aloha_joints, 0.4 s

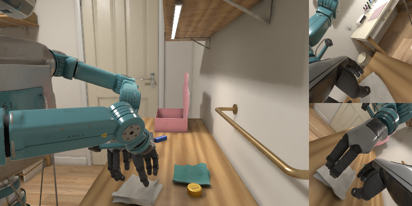R joints 79 16 -82 69 93 -50 -50, 565 24 78, 16 6 -99, -1 100 5, 34, tips 15 22 124, 21 71 125, 4 71 125. L joints 78 32 -85 99 79 -49 -28, 483 27 79, 16 -1 -99, -2 100 -1, 41, tips 15 -19 124, 21 -75 125, 4 -75 125. Torso joints 259. Base. Camera 710 -428 378, -27 94 -19, 96 27 0
[1.356, 0.563, -1.479, 1.734, 1.384, -0.853, -0.494, 0.43, 0.015, -0.019, 0.124, 0.021, -0.075, 0.125, 0.004, -0.075, 0.125, 1.386, 0.276, -1.425, 1.210, 1.631, -0.872, -0.865, 0.35, 0.015, 0.022, 0.124, 0.021, 0.071, 0.125, 0.004, 0.071, 0.125, 0.259, 0.000, 0.000, 0.000]

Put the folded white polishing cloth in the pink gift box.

[1.311, 0.475, -1.523, 1.623, 1.349, -0.805, -0.511, 0.43, 0.015, -0.019, 0.124, 0.021, -0.075, 0.125, 0.004, -0.075, 0.125, 1.303, 0.288, -1.392, 1.125, 1.685, -0.872, -1.031, 0.35, 0.015, 0.022, 0.124, 0.021, 0.071, 0.125, 0.004, 0.071, 0.125, 0.258, 0.000, 0.000, 0.000]
